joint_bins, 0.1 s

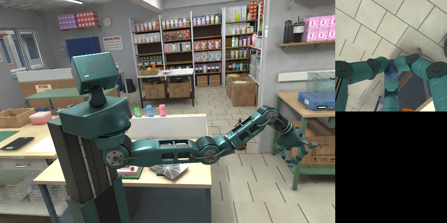R joints -39 75 49 -10 -75 -168, 628 410 290, 15 9 -98, -89 -42 -18, 10, tips 0 -12 150, 11 6 151, -13 7 151. Torso joints 656. Base. Camera 632 -454 827, -53 77 -35, 84 53 -9

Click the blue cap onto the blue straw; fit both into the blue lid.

128 128 128 128 128 128 67 128 128 128 128 128 128 129 128 128 128 128 128 128
